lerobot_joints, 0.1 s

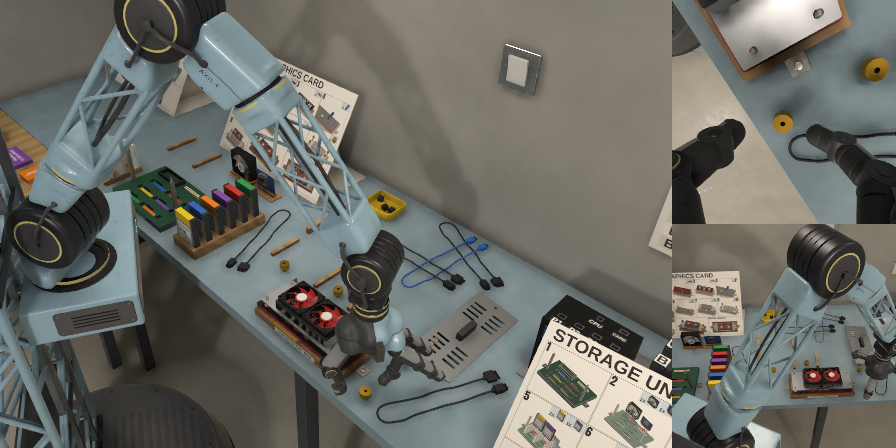R joints 30 30 -5 115 5 35 -36, 545 -334 53, 0 0 -100, 100 -5 0, 58, tips 0 -50 176, 30 125 157, 0 32 178, -30 125 157. Torso joints 434. Base. Camera 275 -1038 983, 23 76 -61, 96 -28 0
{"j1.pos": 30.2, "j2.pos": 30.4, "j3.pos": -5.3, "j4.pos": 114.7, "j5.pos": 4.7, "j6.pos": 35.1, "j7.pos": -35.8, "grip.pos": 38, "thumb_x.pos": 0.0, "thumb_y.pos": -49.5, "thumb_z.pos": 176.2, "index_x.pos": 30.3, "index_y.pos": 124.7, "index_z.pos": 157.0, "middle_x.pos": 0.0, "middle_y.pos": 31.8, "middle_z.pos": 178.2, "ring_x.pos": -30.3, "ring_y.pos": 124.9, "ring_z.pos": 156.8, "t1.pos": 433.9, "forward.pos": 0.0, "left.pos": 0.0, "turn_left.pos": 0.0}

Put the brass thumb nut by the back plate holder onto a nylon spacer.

{"j1.pos": 30.2, "j2.pos": 30.6, "j3.pos": -5.3, "j4.pos": 114.7, "j5.pos": 4.7, "j6.pos": 35.0, "j7.pos": -35.8, "grip.pos": 29, "thumb_x.pos": 0.0, "thumb_y.pos": -38.0, "thumb_z.pos": 176.2, "index_x.pos": 30.3, "index_y.pos": 123.9, "index_z.pos": 157.0, "middle_x.pos": 0.0, "middle_y.pos": 27.8, "middle_z.pos": 178.2, "ring_x.pos": -30.3, "ring_y.pos": 124.3, "ring_z.pos": 156.4, "t1.pos": 433.9, "forward.pos": 0.0, "left.pos": 0.0, "turn_left.pos": 0.0}
